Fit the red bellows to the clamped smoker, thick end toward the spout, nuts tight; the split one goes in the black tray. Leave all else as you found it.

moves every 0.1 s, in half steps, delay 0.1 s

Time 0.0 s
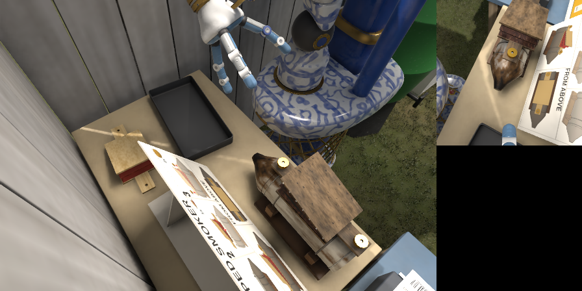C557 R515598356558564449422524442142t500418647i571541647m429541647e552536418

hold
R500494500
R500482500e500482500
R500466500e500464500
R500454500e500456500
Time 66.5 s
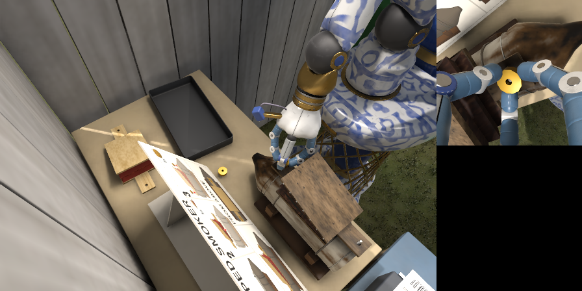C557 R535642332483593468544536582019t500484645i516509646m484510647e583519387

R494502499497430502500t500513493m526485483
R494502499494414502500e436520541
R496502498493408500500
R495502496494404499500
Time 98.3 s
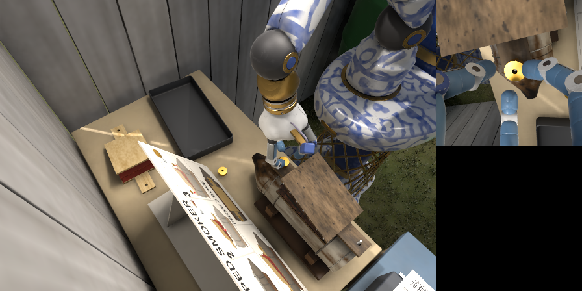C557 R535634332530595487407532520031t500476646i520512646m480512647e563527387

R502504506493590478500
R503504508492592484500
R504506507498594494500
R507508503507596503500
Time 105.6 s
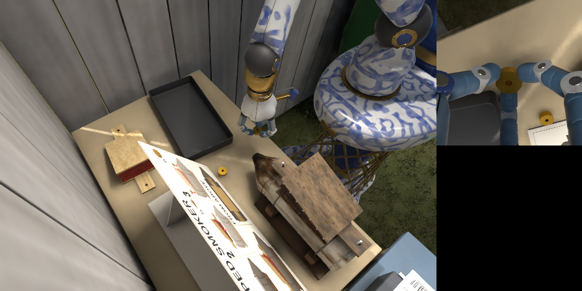C557 R525665370508600502479503402019t500482645i515508645m485508645e552534406

R497554507503476501500
R498536501500488500500e475526495
R502524499e483518497
R500518500t500513494i484491491m517489490e489512491
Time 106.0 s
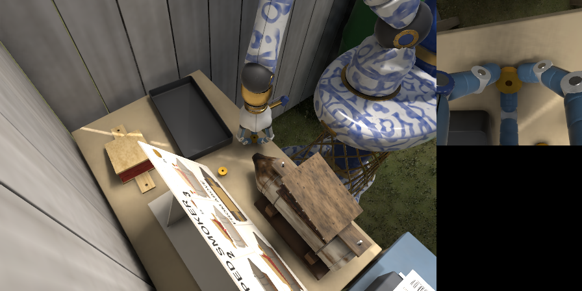C557 R525676372508600503496503400019t500482645i515509645m485508645e543543405

R500512500t500505498i494497497m506496497e494506492
Rt500499500i501500500m499500500e498502497
R500500500t500499500i501501500m499501500
Rt500498500i501501500m499501500
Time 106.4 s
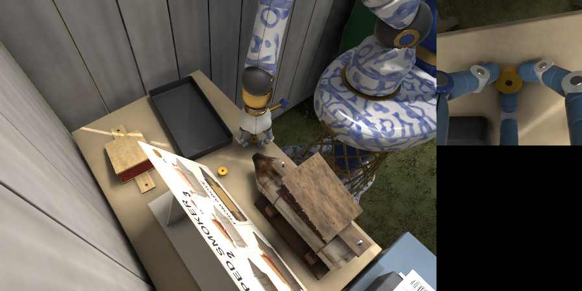C557 R525678372508600503496504400022t500481646i517509645m484509645e541544404

Rt500498500i501501500m498501500
Rt500494500i505503500m494504501
Rt500494500i506504500m492505501
Rt500495501i505503501m491506502
R500498500t500497501i504502501m491506502
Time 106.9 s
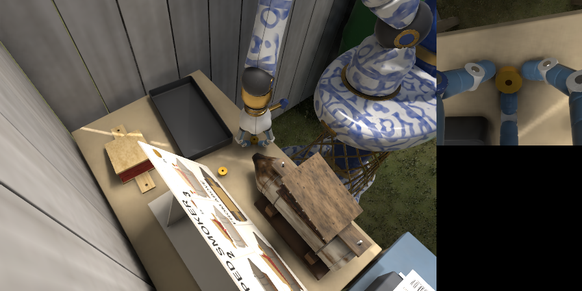C557 R525678372507600503495504400031t500475646i520512645m481511645e541544404

R500484500t500493501i507504501m486508502
R500464500501500502500t500488500i511507500m481511500
R504438495502494503500t500483500i515509501m485508500
R508416490504488502500t500482500i516510500m488507500
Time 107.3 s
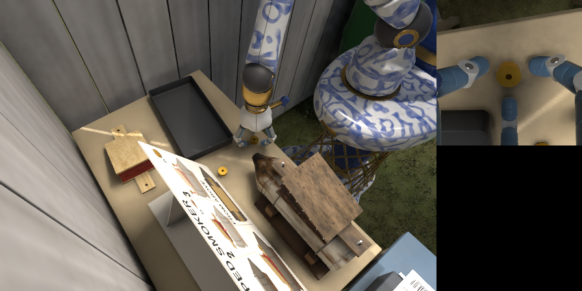C557 R525674372507600504495504400052t500467647i528516646m468519647e544541405

R516400477505482504500t500482500i517510500m489506500
R523390463506476505500t500482500i517509500m487508500e581442491
R533392446509470506500t500482500i517509500m485509500e583448480
R540398434512468507500t500482500i516509500m484509500e580456468
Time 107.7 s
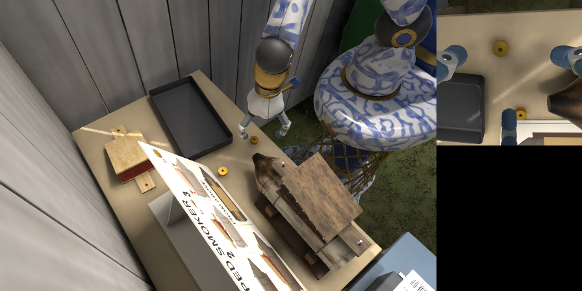C557 R528653367501600508508507401093t500445647i547527647m453527647e560528404

R545408421512466507500t500483500i516510500m484509500e568468461
R550418413512466507500t500486500i513508500m487507500e552478462
R553424408513466505500
R557430406514468503500
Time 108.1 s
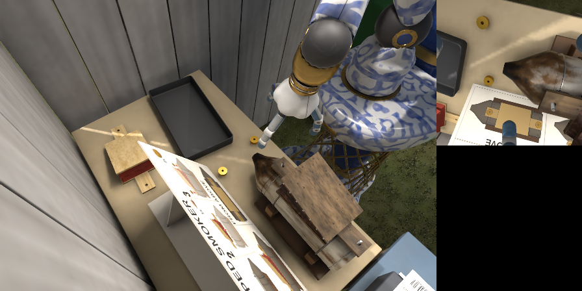C557 R537632351492598515532517407139t500423647i567539647m433539647e576521396

R556436404512470504500
R554442405511474502500
R549456419508480502500
R537472434506486501500
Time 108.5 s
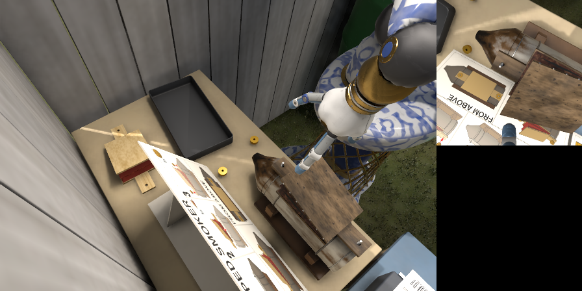C557 R549617330484596522551527418142t500419647i570541647m430540647e576521388

R525490454504492499500
R517506472502496499500
R508508487500498500500
hold
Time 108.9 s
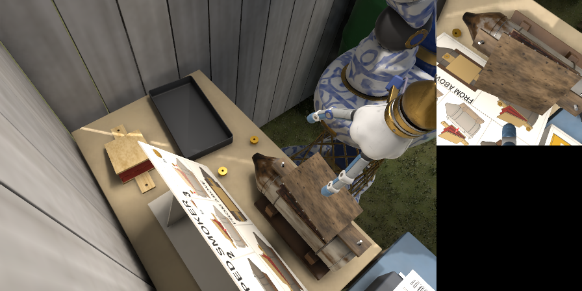C557 R555615320482595525556531423142t500419647i570541647m430540647e571524380

hold
hold
hold
R494508495
R484518487
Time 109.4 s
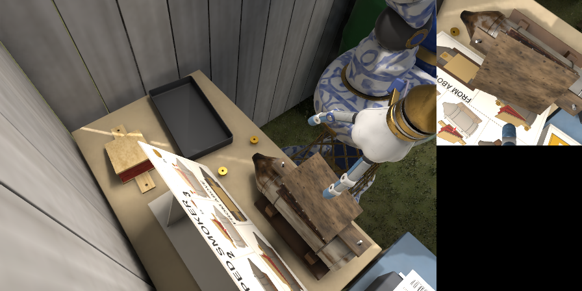C557 R556615319482595525556531423142t500419647i570541647m430540647e571525380

R474534479
R469546475e454534471
R474556479
R484560487
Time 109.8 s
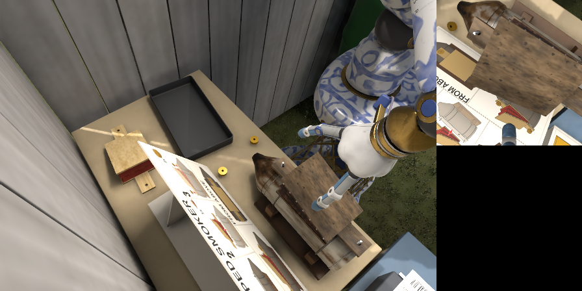C557 R550622315482595525556531423142t500419647i570541647m430540647e564530375

R494554495
R500546500
R501536502
R500524500
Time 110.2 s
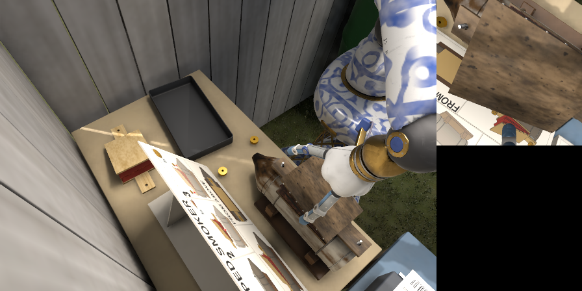C557 R548634314482595525556531423142t500419647i570541647m430540647e558535370

R500512500
hold
hold
hold
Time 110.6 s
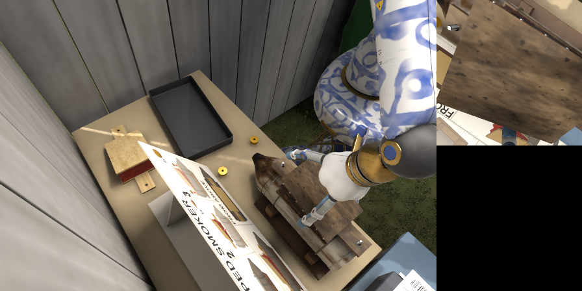C557 R548638314482595525556531423142t500419647i570541647m430540647e557536369

Rt500505500i496498500m504498500
Rt500511500i491495500m509495500
Rt500511499i491495499m509495499
Rt500509499i492495499m508495499
Rt500506499i492495499m501499499
Rt500505500i502501500m497502500
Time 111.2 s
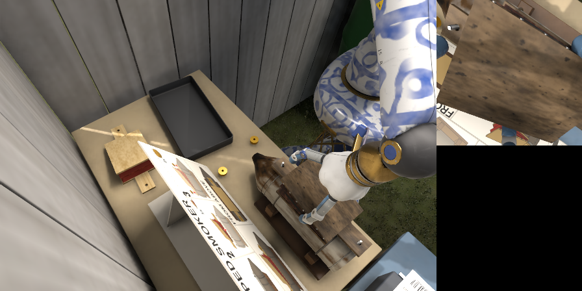C557 R548638314482595525556531423124t500431647i561535647m439535647e557536369

Rt500505500
Rt500506500
Rt500507500
Rt500506500
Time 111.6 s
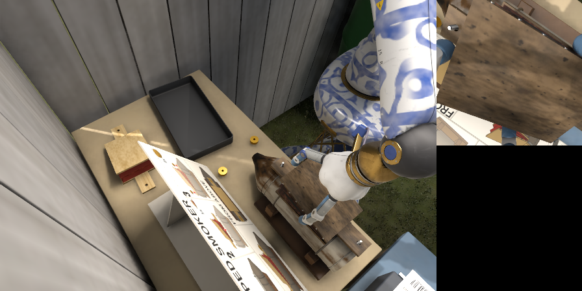C557 R548638314482595525556531423123t500438646i563536647m436537646e557536369

Rt500495501i497499501m503498501
R500500500t500500501i489494502m511494502
Rt500507501i481489502m520489503
Rt500515500i476486501m524486502
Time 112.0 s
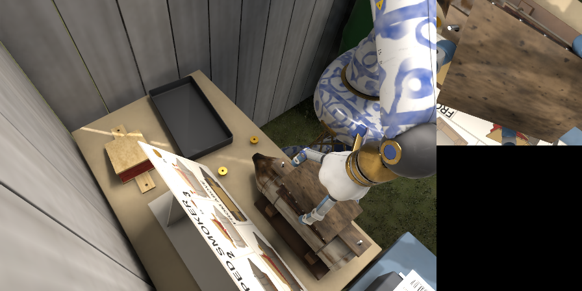C557 R548638314482595525556531423120t500438647i560535647m438535647e557536369

Rm523488502
Rm523489502
R500494500i477492501m524491501
R502484499i477493501
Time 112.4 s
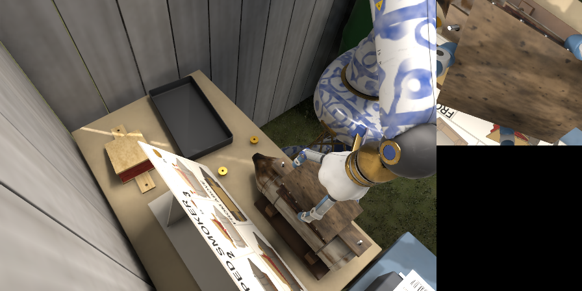C557 R548638314482595525556531423110t500443647i558530647m440531648e557536369

R502476499m524492501
R502472499
R500464500
R497454502500502500500t500508500i476493501
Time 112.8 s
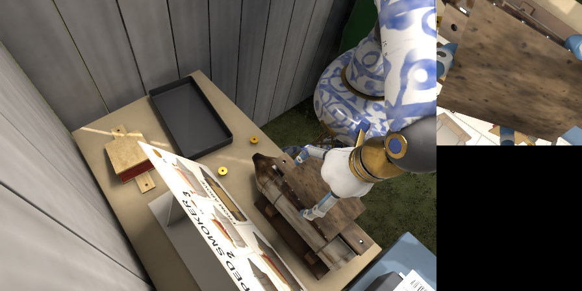C557 R548634314482595525556531423109t500445647i558530647m440531648e559535370

R486450515i476494501m524493501e509482528
R469454536t500506500i475494501m525493501
R449466556500502500500
R438480569i475494501m525494501
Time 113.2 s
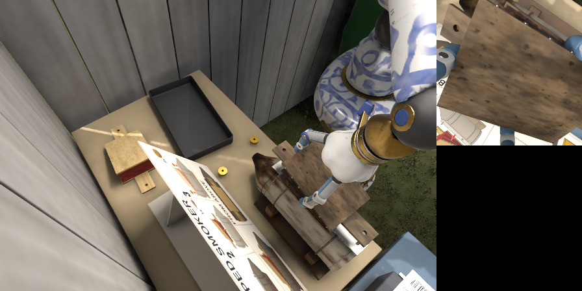C557 R545624317482595525556530423108t500446647i558531647m441531648e562530376

R432492575500502500500
R429500577i475495501m525495501
R428504578501504502500m524495501
R429508577e494500541
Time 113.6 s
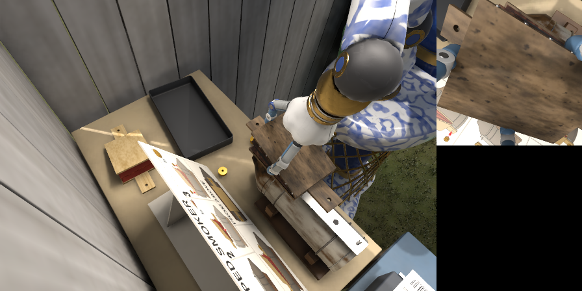C557 R530621333483595524555530422108t500446647i558531647m441532648e565526388

R431510576500504500500t500505500i475495501
R432512578500504500500m525495501
R431514576501504502500t500504500i475495501
R431516576501504502500
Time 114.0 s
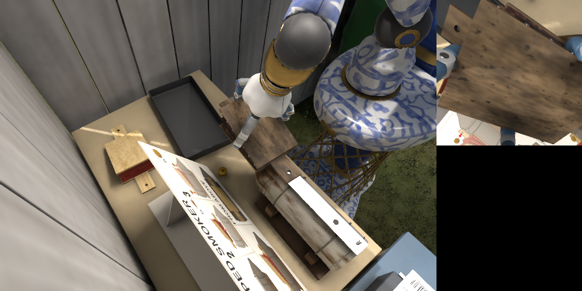C557 R514624350483596525553530420108t500447647i557532647m440532647e563526397

R431516576m525495502
R431518576501504502500i475495501m525496502e476520536
R432522575t500503500i475496501e469524536
R430524574500504500500i475495501m527495501
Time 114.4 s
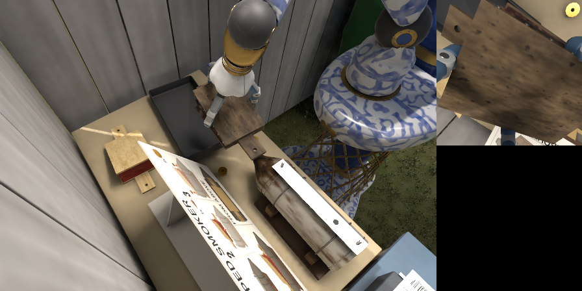C557 R499628367484595526550530419108t500447647i557532647m440533648e558530404

R431528573i475495501
R433532572499502503500
R436538570499504503500i475496501m526496501
R438546566t500502500
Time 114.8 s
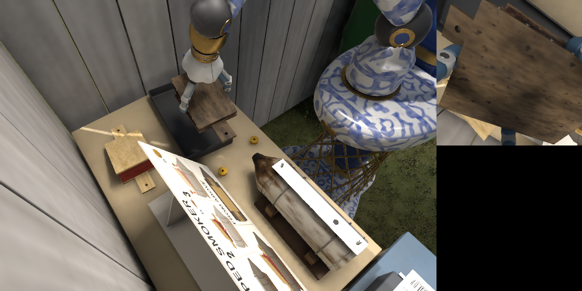C557 R484635384485595526549530418109t500447647i557532647m440533647e551536411

R445558557499502503500
R457566546499502503500e461548521
R473560531e469542514
R486546512t500501500e479528505
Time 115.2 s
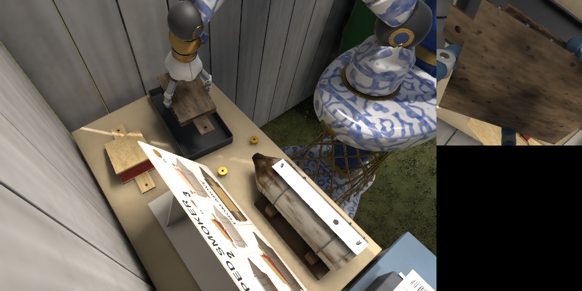C557 R472647397485596526547530417109t500447647i557533647m440534647e542546416

R496528501m526496501
Ri474496501
R500500500
Ri474497501m527497501
